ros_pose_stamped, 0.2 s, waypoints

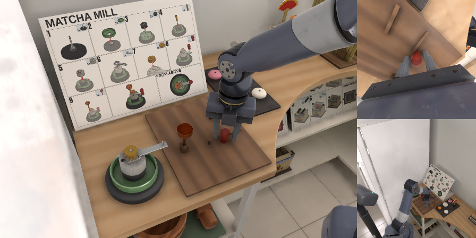R 391 -271 35, 0 0 -100, -100 7 0, 38. Camera 453 244 596, 9 -70 -71, -99 -14 1
pose: {position: {x: 0.3913, y: -0.2710, z: 0.0348}, orientation: {x: 0.681, y: -0.732, z: 0.000, w: 0.001}}
gripper: {position: 0.0379}

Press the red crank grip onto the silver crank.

pose: {position: {x: 0.3909, y: -0.2705, z: 0.0348}, orientation: {x: 0.681, y: -0.732, z: 0.001, w: 0.001}}
gripper: {position: 0.0030}
